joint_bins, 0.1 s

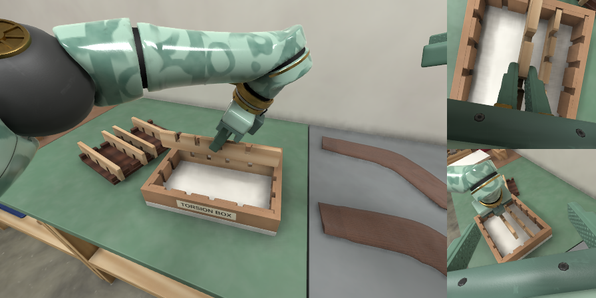R joints 52 103 0 125 -62 51 -22, 464 -273 885, 67 65 -35, 69 -72 -2, 110. L joints 129 -11 -104 62 -135 138 86, 563 -5 680, 17 47 -86, 95 -31 2, 10. Torso joints 185. Base. Head -3 38. Camera 224 -4 929, 79 -4 -62, -5 -100 0

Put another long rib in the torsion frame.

128 128 128 128 128 128 128 255 124 128 128 129 127 125 133 1 128 128 128 128 128 128
